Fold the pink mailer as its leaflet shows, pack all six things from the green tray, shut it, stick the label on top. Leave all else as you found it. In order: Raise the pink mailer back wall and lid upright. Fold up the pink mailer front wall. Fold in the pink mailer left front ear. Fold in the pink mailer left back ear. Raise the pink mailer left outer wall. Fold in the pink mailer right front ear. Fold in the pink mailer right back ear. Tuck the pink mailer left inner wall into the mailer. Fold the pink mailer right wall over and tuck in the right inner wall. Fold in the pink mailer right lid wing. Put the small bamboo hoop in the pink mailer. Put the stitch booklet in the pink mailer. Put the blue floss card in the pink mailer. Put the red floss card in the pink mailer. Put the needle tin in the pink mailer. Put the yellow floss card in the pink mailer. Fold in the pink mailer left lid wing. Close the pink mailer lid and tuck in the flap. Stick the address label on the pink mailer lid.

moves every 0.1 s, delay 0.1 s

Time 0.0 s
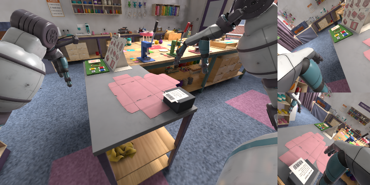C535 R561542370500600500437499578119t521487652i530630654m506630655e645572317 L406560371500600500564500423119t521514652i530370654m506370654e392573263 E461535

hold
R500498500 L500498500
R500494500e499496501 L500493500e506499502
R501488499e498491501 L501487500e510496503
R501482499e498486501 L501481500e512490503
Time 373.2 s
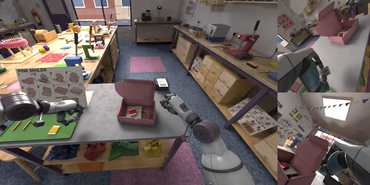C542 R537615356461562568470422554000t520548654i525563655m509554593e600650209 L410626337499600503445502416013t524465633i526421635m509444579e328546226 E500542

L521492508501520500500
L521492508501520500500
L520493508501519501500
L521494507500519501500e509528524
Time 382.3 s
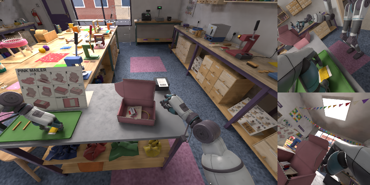C542 R537615356461562568470422554000t520548654i525564655m509554593e600650209 L371646330500600500400500502034t523479637i523405639m509446593e330560231 E500542

hold
Lt500498498i500501498
Lt501495496i501504496
Lt501495497i501505497
L500501500t501496498i501505499
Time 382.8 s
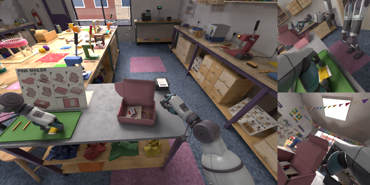C542 R537615356461562568470422554000t520548654i525564655m509554593e600650209 L371647330500600500400500502030t523477635i524407637m509446593e330561231 E500542

Li500504500
Li500502500
Lt500501501m500500499
L500502500t500499501i501503498m500500496
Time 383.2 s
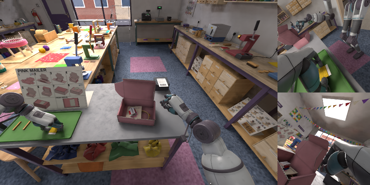C542 R537615356461562568470422554000t520548654i525564655m509554593e600650209 L371647330500600500400500502025t524474634i525411636m509446593e330561231 E500542

L500503500
L500503500t500496498i501505499m500500496
L499503500m500500496
Lm500500496
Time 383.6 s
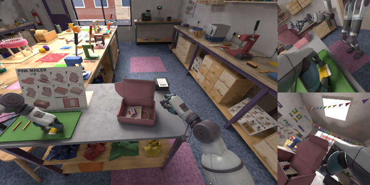C542 R537615356461562568470422554000t520548654i525564655m509554593e600650209 L371648330499600500400499502025t524474634i525412635m509445588e330561231 E500542

Lm500500496
Lm500500496
hold
hold
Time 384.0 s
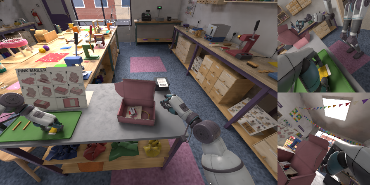C542 R537615356461562568470422554000t520548654i525564655m509554593e600650209 L371648330500600500400500502024t524473633i525412635m509445583e330561231 E500542

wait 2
L500498500
L500493499
L503484499
L506477498m500499499
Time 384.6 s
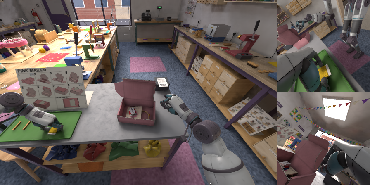C542 R537615356461562568470422554000t520548654i525564655m509554593e600650209 L371647330500600500400500502024t524473633i525412635m509445582e330561231 E500542

L512471498500499500500t500497499i500506499m500499498
L518469499500498499500
L532473504501495499500
L544479509501491499500
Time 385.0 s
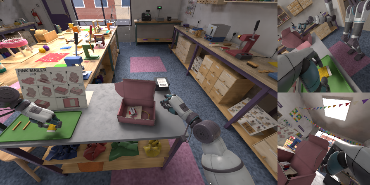C542 R537615356461562568470422554000t520548654i525564655m509554593e600650209 L376636330500600500400500501024t524473634i525412636m509444580e329555229 E500542

L552484513501488499500i501506498m500500499
L553485514501488499500
L554486514502489499500
L553486514502489499500
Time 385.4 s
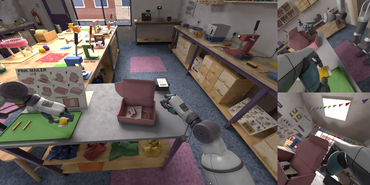C542 R537615356461562568470422554000t520548654i525564655m509554593e600650209 L395628334500600501401500486024t524473634i525412636m509444579e330558231 E500542

L553486513502488498500e507519517
L554487514502488498500e508520520
L554488514502490499500
L555492514502492499500
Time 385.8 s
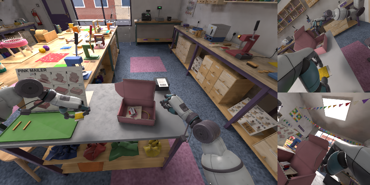C542 R537615356461562568470422554000t520548654i525564655m509554593e600650209 L417623340500600503405501470024t525473634i525412636m509445579e333567239 E500542

L555494514502495499500
L555498514
L555500514
L556501514
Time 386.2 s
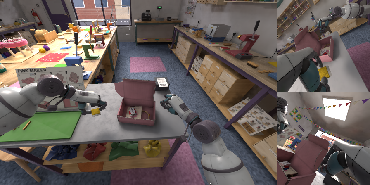C542 R537615356461562568470422554000t520548654i525564655m509554593e600650209 L440620346501600505407502463024t525473634i525412636m509445579e341581253 E500542

L556501513
L555501513
L555501513
L554501514
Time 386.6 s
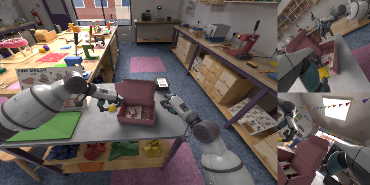C542 R537615356461562568470422554000t520548654i525564655m509554593e600650209 L463621351501600505407502463024t525473634i525412636m509445579e355594270 E500542

L550507515
L545515515e534515527
L532525515
L519532514
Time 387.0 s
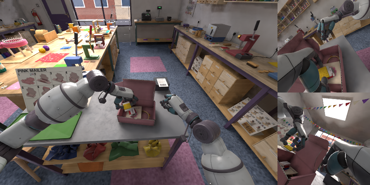C542 R537615356461562568470422554000t520548654i525564655m509554593e600650209 L484624357500600504407502463024t525473634i525412636m509445579e371601285 E500542

L508531510
L503525506
L500519503
L500516501
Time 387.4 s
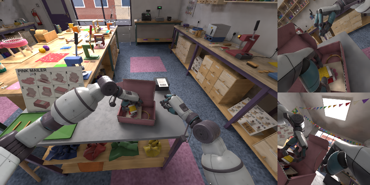C542 R537615356461562568470422554000t520548654i525564655m509554593e600650209 L489635362501600505407502463024t525473634i525412636m509445579e377607286 E500542

L499510500
hold
hold
hold
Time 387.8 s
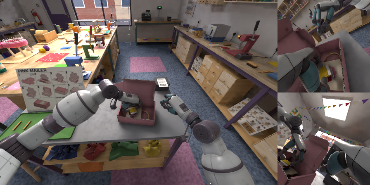C542 R537615356461562568470422554000t520548654i525564655m509554593e600650209 L489639362501600505407503463024t525473634i525412636m509445579e377608285 E500542

hold
hold
hold
hold
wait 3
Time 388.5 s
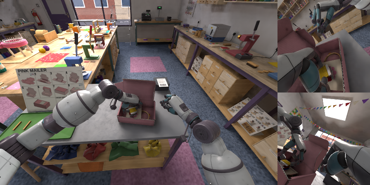C542 R537615356461562568470422554000t520548654i525564655m509554593e600650209 L489640362501600505407503463024t525473634i525412636m509445579e377608285 E500542

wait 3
Li501506498m500500499
Lt500499500i501503499
Lt500501500i500501500m500500501
Li500499500m500500501
Lt500501500
Lt500501500i500498500
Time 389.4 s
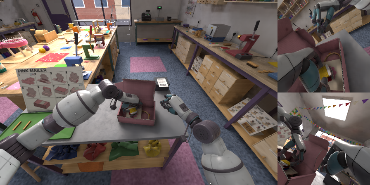C542 R537615356461562568470422554000t520548654i525564655m509554593e600650209 L489640362501600505407503463025t525474634i525412636m509445579e377608285 E500542

Lt500502500i500498500
L500500500t498506504i499493502m500500501
Lt497505506i498493505m500501506
Lt498503504m500500507
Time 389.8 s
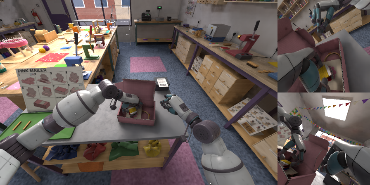C542 R537615356461562568470422554000t520548654i525564655m509554593e600650209 L489640362501600505407503463030t524477635i525409636m509445580e377608285 E500542

Li499499502m500500507
Lm500500507
Lm500501506
L500495500t501500500
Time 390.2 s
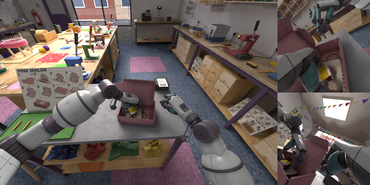C542 R537615356461562568470422554000t520548654i525564655m509554593e600650209 L489640362501600505407503463035t522480639i523404640m509445589e377608285 E500542

L500487499
L497473495
L492461489
L481458487500500498500
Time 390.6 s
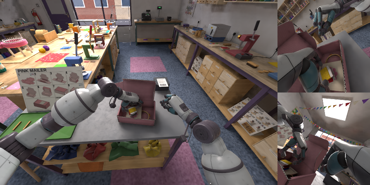C542 R537615356461562568470422554000t520548654i525564655m509554593e600650209 L489634361501600505407503463034t523480639i523404640m509446592e376606286 E500542

L468464488500499495500
L456475492501499492500
L449484496501499490500
L446489499501498489500
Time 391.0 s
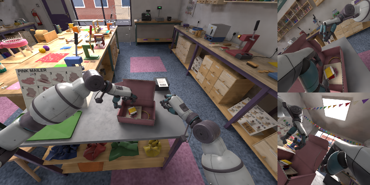C542 R537615356461562568470422554000t520548654i525564655m509554593e600650209 L478619357507600507408509462034t523480639i523404640m509446592e364600279 E500542

L445491499501498488500
L458493500501499491500
L479498500
L496501501500500499500
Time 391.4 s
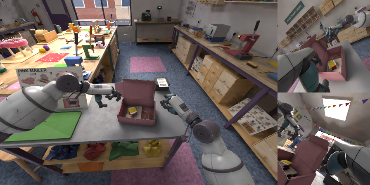C542 R538615356461562568470422554000t520548654i525564655m509554593e600650209 L458615356522597510411524461034t523480639i523404640m509446592e350594261 E500542

hold
hold
Li500499501
Lt501506507i499493508
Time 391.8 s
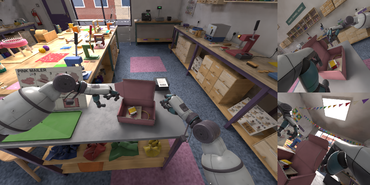C542 R537615356461562568470422554000t520548654i525564655m509554593e600650208 L457615356522597510411524461034t523480639i523404640m509446592e349593260 E500542

Lt501517513i498480513
L500500500t499526512i499473510
Lt497524506i500480504
Lt501515501
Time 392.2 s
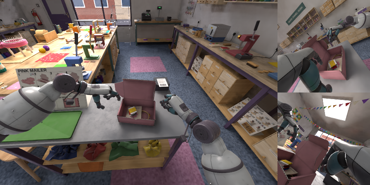C542 R537615356461562568470422554000t520548654i525564655m509554593e600650209 L457615357522597510411524461062t524497652i521382653m509446592e350593260 E500542

Lt499508499i500496499
Li500497499
hold
hold
hold
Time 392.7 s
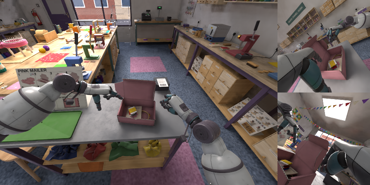C542 R537615356461562568470422554000t520548654i525564655m509554593e600650209 L457615356522597510411524461085t522514652i521370653m509446592e350593260 E500542

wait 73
R491499496494501496500 L492499509502501494500t500498501i500510502
R483499492488502491500 L483498518505502487500t500496501i500512502e496505486
R479498491485503489500 L475499522507502483500t500495501
R480499491485504489500 L474500523507501483500t500494501i500506500
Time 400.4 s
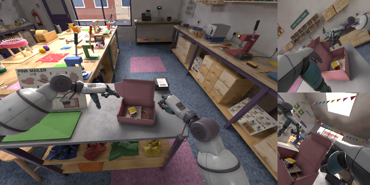C542 R533615354467571562465430562000t520548654i525565655m509554593e593653212 L453614361533593513414536464077t522511653i522381655m509446592e349594258 E500542

R481499491484504489500 L477499523506502483500t500495501i500505500
R482500492484503489500 L480499524506502484500i500505500
R482501496484503489500e480500547 L480500524507502484500i500506500
R481503498484503489500e479498549 L481501524507502484500i500506500
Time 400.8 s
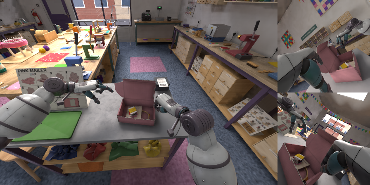C542 R526616350482587546460451577000t520548654i525565655m509554593e583656225 L445612371555581520424558471068t522505654i522387655m509446592e352603254 E500542

R479504502485503488500e481495552 L485501525506502485500t500499499i500505500
R479506505485503488500e493489556 L492502525504501488500t500498499i500506500
R480508509485503488500e501484559 L500503524502500493500t500497499i500505500
R482510511485503488500e497482556 L506503523501500498500t500496500i500505500
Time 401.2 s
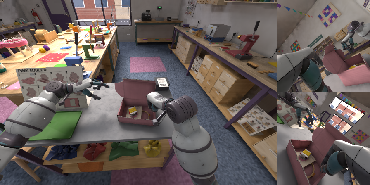C542 R519618350499596527458475587000t520548654i525565655m509554593e577654245 L440612381570567524437574478062t522503653i522395655m509446592e363614257 E500542

R483512512485503488500e496481552 L509502522t500494500i500505500
R484514511487503489500e499481545 L510502520t500494500i500505500
R489519509492502493500e503489523 L510504520t500495500i500505500
R494524507 L510503518t500495500i500505500
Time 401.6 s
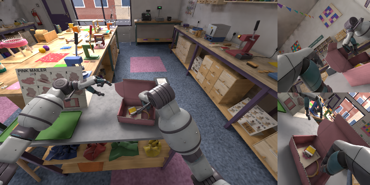C542 R512624354516598508460499592000t520548654i525565655m509554593e577646266 L444613389571567524437575478052t522496653i522401655m509446592e369616266 E500542

R498527505 L507501511t499494500i500505500
R499528503500499501500 Lt499494500i500505500
R499528503 Lt499494500i500505500
R499527503 L499499500t500494500i500505500
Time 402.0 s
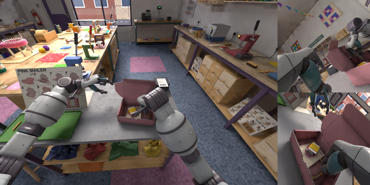C542 R511635356517598506460501592000t520548654i525565655m509554593e578647264 L446614394570567524437574478043t521490653i522407655m509446592e372616270 E500542

R500523502 Lt500494500i500505500
R500518501 Lt501495500i501505500
R500509500 Lt500495500i500505500
Rt502504499 Lt500495500i500505500
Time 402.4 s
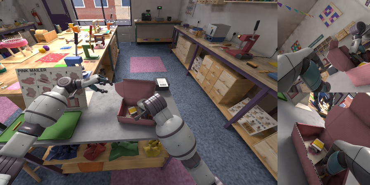C542 R511643357516598506460501591000t520548654i525564655m509554593e579649259 L446614394570567524437574478033t521483653i522414655m509446592e372616270 E500542

Lt500495500i500505500
L500501501t500495500i500505500
Lt500495500i500505500
Lt500495500i501505500
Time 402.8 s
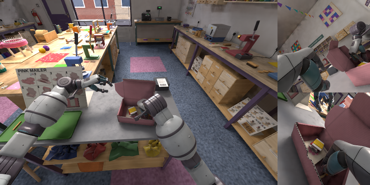C542 R511643357516598507460500591000t520548654i525565655m509554593e579649259 L446614394570567524437574478024t521477653i523419655m509446592e372616270 E500542

Lt500495500i501505500
R500506501 Lt500495500i501505500
R500509501 Lt500495500i500505500
R500512500 Lt500494500i500505500
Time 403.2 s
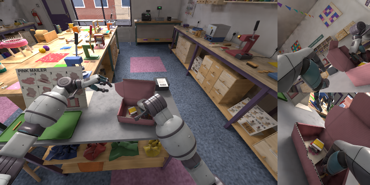C542 R511643357516598507460500591000t519548654i525564655m509554593e579649259 L446614394570567524437574478015t521471653i524426655m509446592e372616271 E500542

R501515500 Lt500494500i501505500
R501517501t502503499 Lt500494500i501505500
R501520501 Lt500494500i501505500
R501521501 Lt500495500i500504500
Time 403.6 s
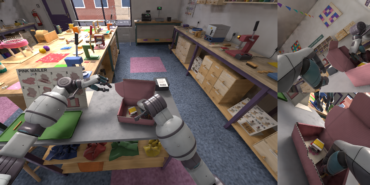C542 R511644358516598507460500592000t519548654i525565655m509554593e579649259 L446614394570567525437574478005t522464653i525432655m509446592e372616271 E500542

R501522501 Lt500495500i500503500
Rt502504499i500499500 Lt500495500
Lt499494500
Rt503511497i501492497m500500499 Lt499494500
